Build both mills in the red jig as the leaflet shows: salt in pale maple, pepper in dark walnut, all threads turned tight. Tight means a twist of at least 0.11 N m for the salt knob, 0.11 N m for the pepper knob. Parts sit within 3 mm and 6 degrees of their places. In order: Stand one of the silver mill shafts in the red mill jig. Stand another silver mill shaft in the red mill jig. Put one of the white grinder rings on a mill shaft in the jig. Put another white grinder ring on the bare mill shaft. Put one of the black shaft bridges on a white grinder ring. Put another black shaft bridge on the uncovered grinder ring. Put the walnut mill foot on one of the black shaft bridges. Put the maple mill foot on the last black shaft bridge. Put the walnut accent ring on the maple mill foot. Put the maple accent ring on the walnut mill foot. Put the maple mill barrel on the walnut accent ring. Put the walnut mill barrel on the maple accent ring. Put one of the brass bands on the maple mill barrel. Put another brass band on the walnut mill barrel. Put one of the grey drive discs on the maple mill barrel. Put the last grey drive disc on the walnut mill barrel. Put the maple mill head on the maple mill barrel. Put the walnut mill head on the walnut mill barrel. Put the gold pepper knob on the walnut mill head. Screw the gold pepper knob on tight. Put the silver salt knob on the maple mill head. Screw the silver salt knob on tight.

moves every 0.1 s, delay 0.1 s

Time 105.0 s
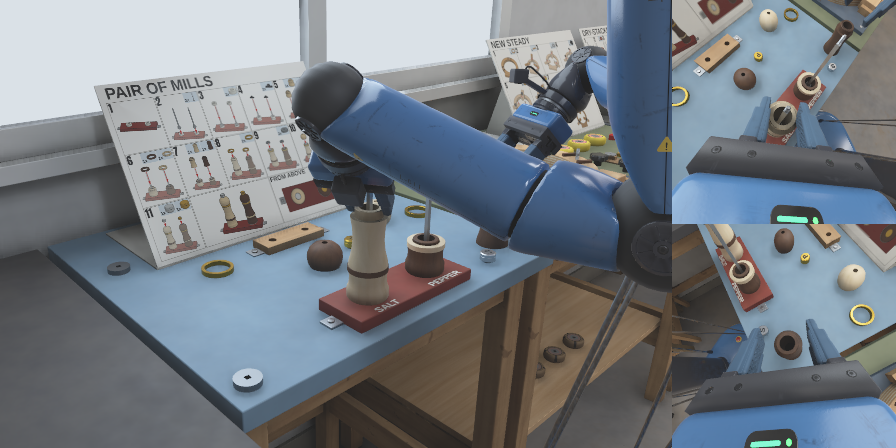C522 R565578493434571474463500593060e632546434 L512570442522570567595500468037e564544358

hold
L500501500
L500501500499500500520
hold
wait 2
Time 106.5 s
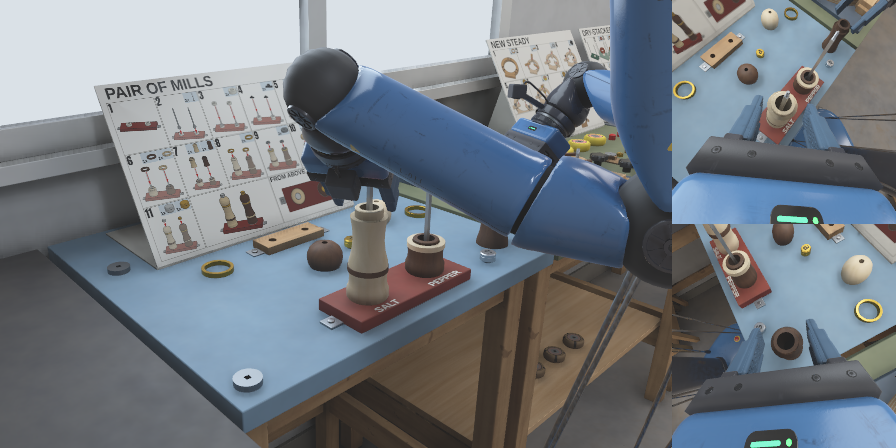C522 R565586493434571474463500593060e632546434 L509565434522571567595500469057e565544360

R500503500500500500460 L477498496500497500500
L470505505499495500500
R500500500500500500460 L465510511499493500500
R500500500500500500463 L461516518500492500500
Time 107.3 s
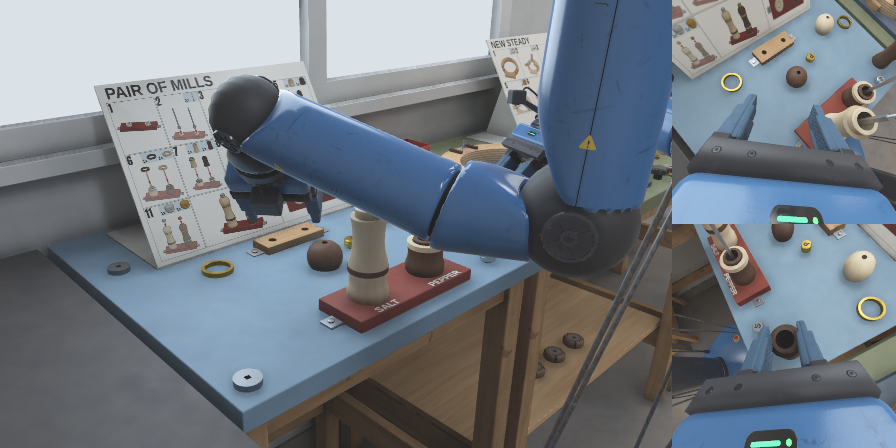C522 R565587493434571474463500593035e632546434 L480576447507571570600499491073e546546370

L466526531500489501500
L466526530500488501500
L466526530500488501500
L468524528500489501500
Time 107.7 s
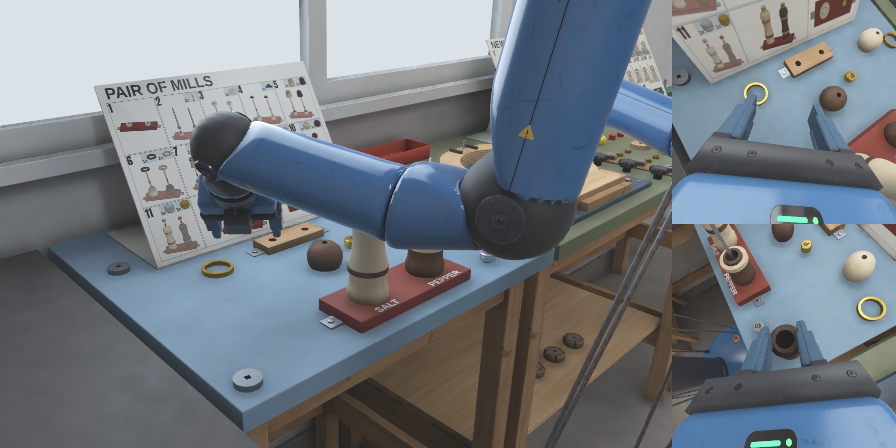C522 R565587493434571474463500593035e632546434 L465588460495571570600500508073e536544377

L471521526500490501500
L478516520500492500500
L485511514500494500500
L492506507
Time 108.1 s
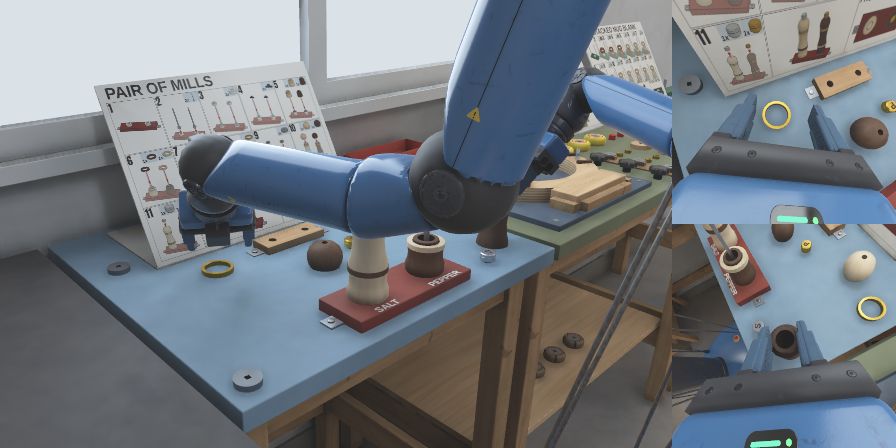C522 R565587493434571474463500593035e632546434 L455595470487571569598500519073e527542384

L498502502500499501500
L500499500
hold
hold
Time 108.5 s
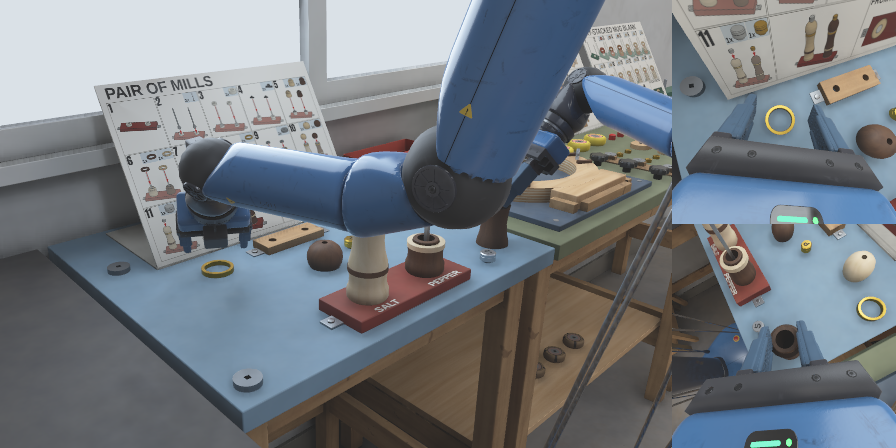C522 R565587493434571474463500593035e632546434 L454596470485571569598500520073e527542384

hold
R499495499
R498490498
R495484494
R492479490
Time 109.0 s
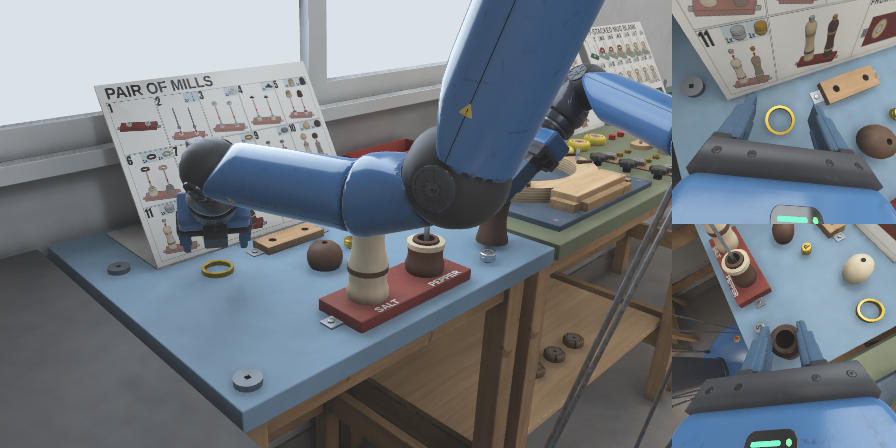C522 R564584493434571474463500593035e632546433 L454596470485571569598500520073e527542384

R487474485
R483469481
R480465478
R479463476
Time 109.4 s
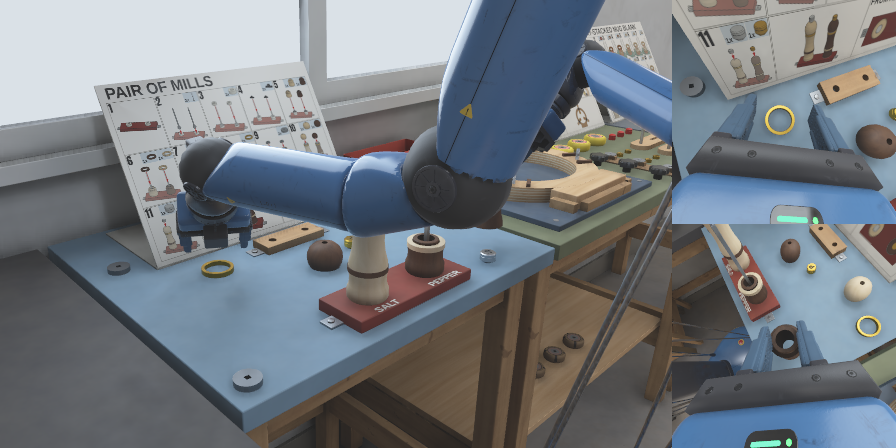C522 R558572485435571474463500593035e634545432 L454596470485571569598500520073e527542384

R480461476
R481460478
R481459479
R481459479
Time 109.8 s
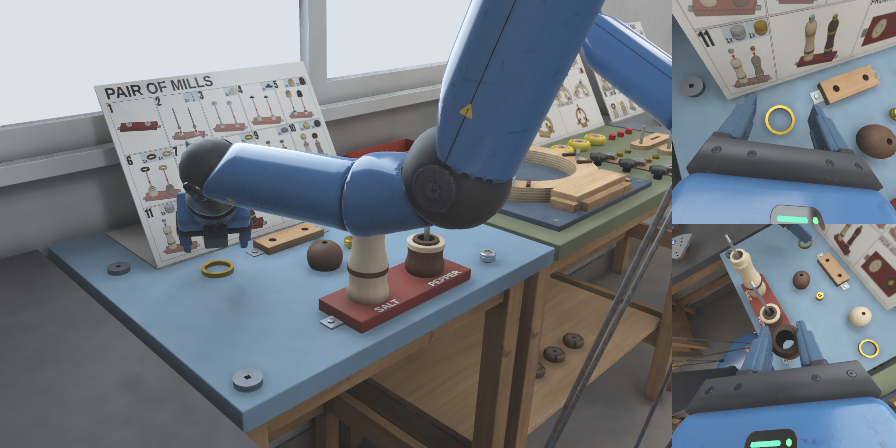C522 R549554475434571474463500593035e634546435 L454596470485571569598500520073e527542384

R481464479
R481470479
R481477481
R482484483
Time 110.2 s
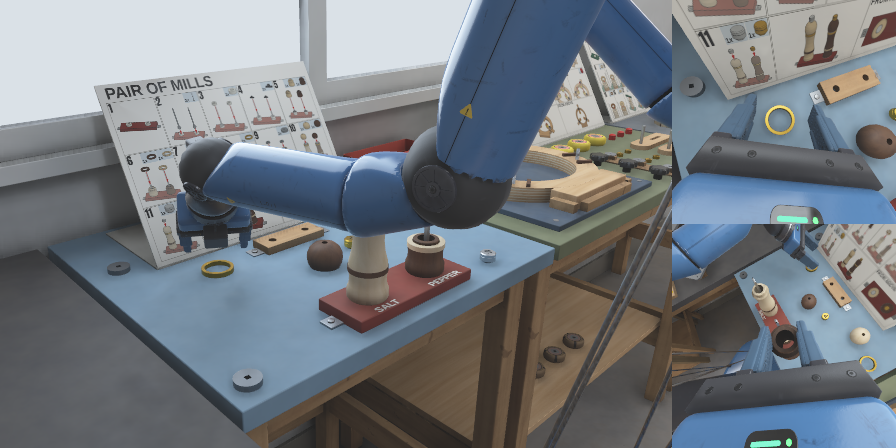C522 R540540466434571474463500593035e628546442 L454596470485571569598500520073e527542384

R483491484
R484496486
R487500489
R491501492
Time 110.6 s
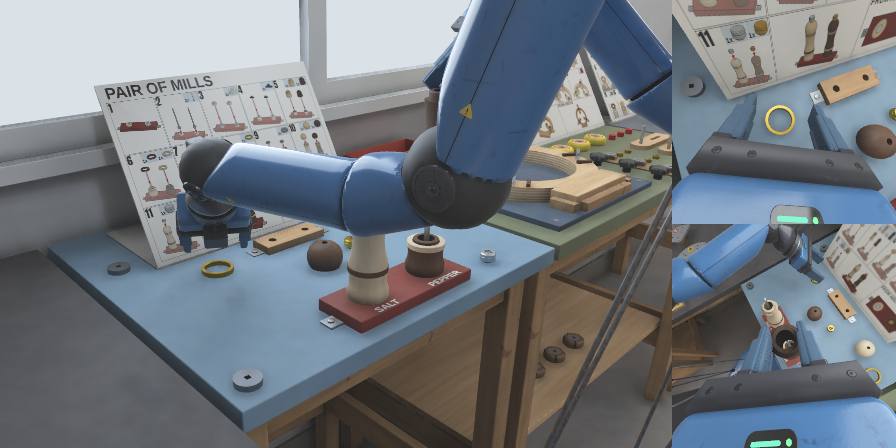C522 R533536460434571474463500593035e624546443 L454596470485571569598500520073e527542384

R496501496
hold
hold
R501509500
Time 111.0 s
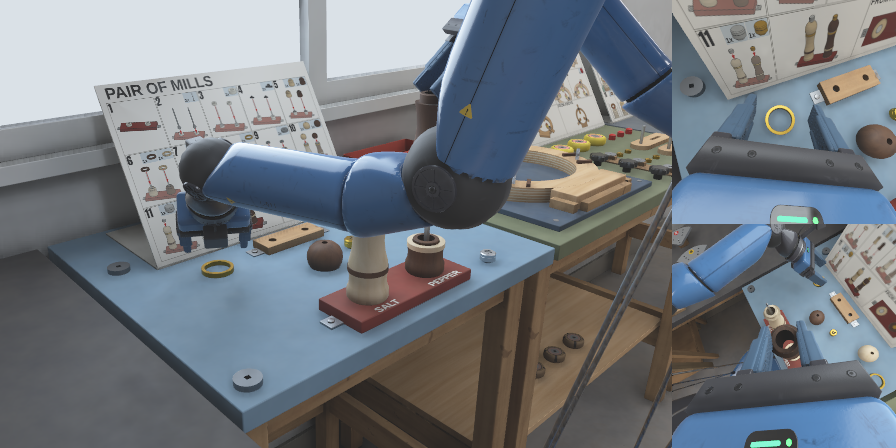C522 R531537458434571474463500593035e624546443 L454596470485571569598500520073e527542384

R501519500
R501530500
R501538500
R500542500
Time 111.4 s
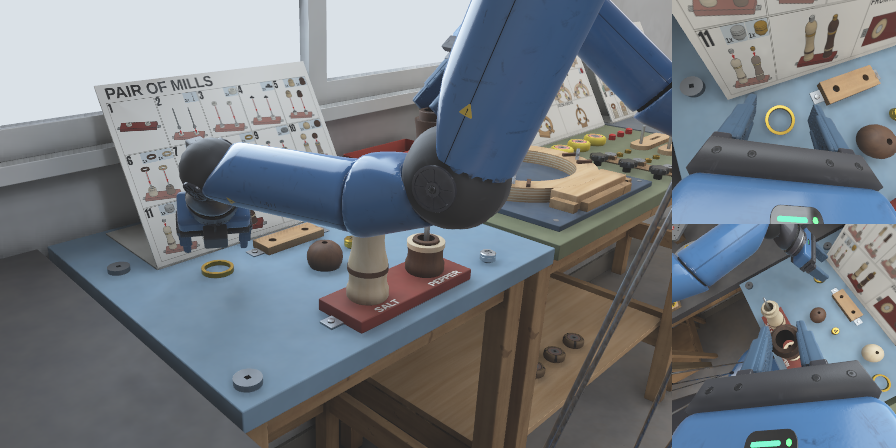C522 R531547458434571474463500593035e631546439 L454596470486571569598500520073e527542384

R500542500
R501535500
R501526500
R501518500
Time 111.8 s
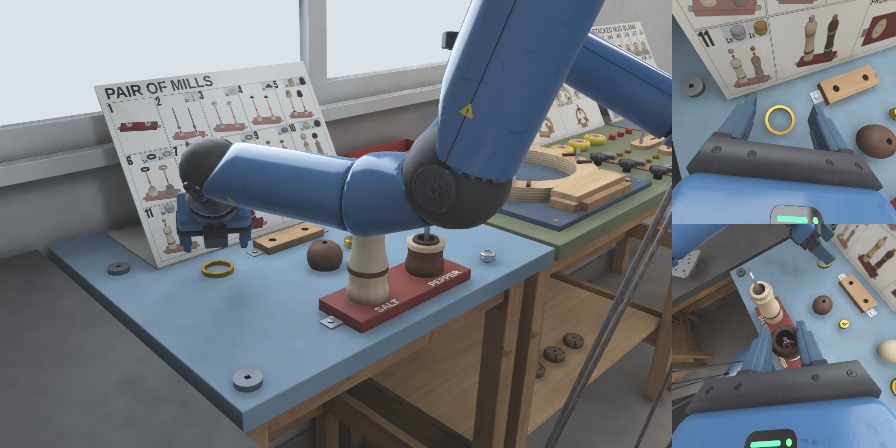C522 R531564458434571474463500593035e637545436 L454596470485571569598500520073e527542384

R500512500
R500509500
R500508500
hold
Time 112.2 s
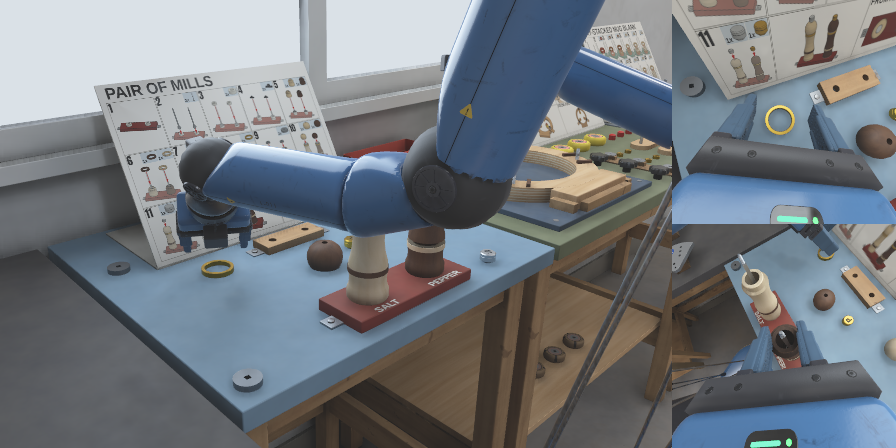C522 R531570458434571474463500593035e638545436 L454596470485571569598500520073e527542384

hold
R501501500500500500521
hold
hold
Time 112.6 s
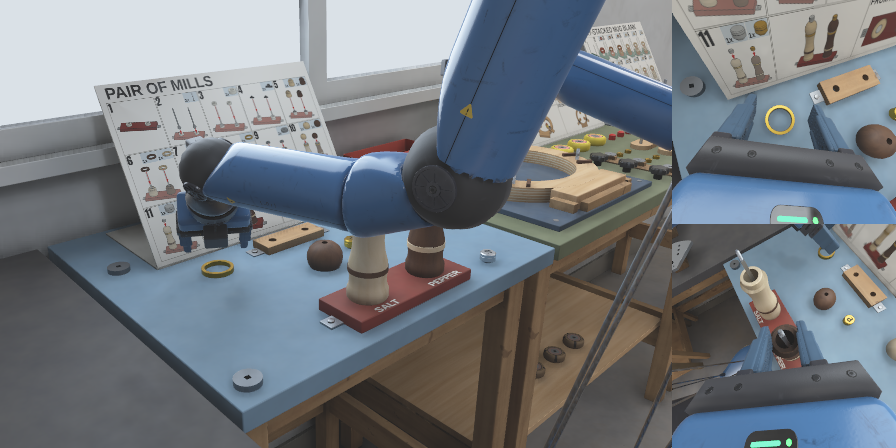C522 R531570458434570474463500593035e638545435 L454596470485571569598500520073e527542384

R500501500500500499500
hold
hold
hold
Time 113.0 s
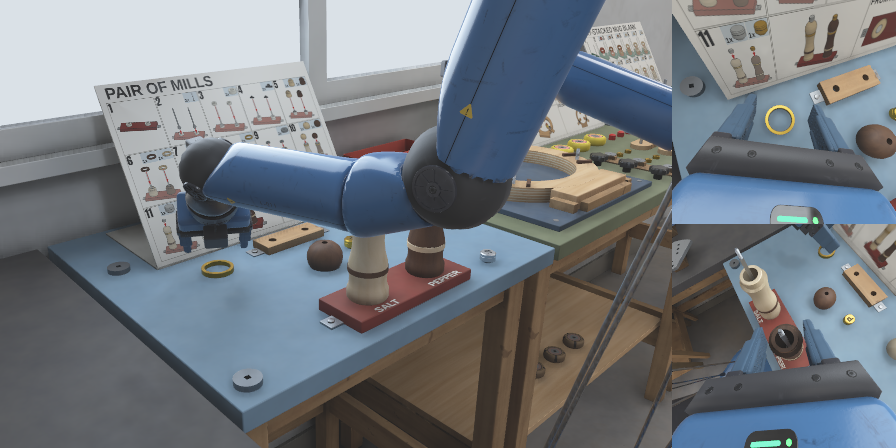C522 R531571458434571474463500593056e638545435 L454596470485571569598500520073e527542384

hold
R506495502 L500509500
R513490505 L500519500
R517487507 L500519500
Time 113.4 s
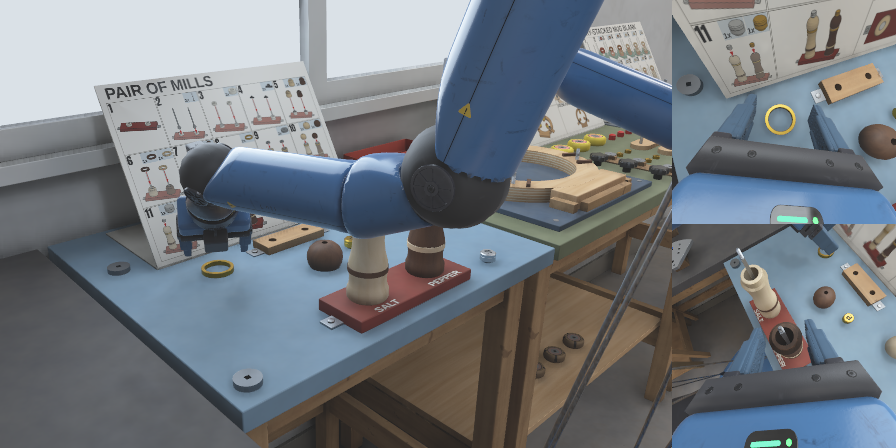C522 R534568459434571474463500593056e639545434 L454600470486571569598500520073e526541384

R517487509 L500514500500500500460
R512492514 L501508499500500500460
R506499519 L500503499500500500460
R499505525
